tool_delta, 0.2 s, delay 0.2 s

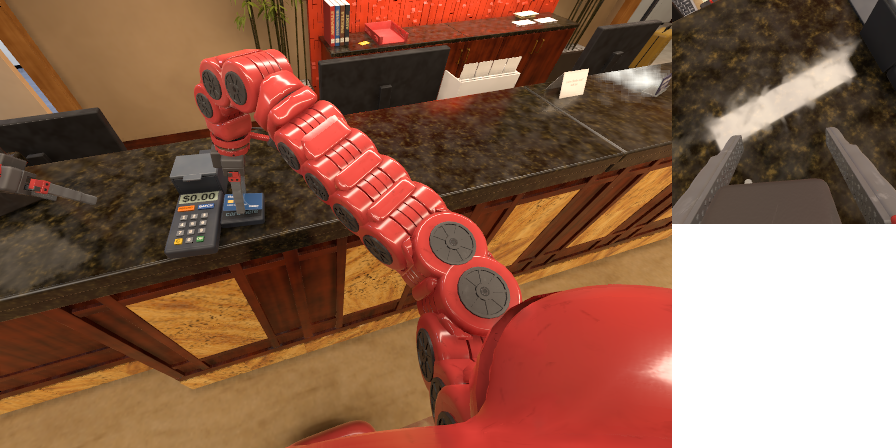R -217 469 460, -13 99 -3, -16 1 99, 54. L -552 423 417, 7 86 50, 99 0 -14, 80. Camera 1701, 0 77 63, 100 0 0

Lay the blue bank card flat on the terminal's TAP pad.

R501499518499501499499 L500500500
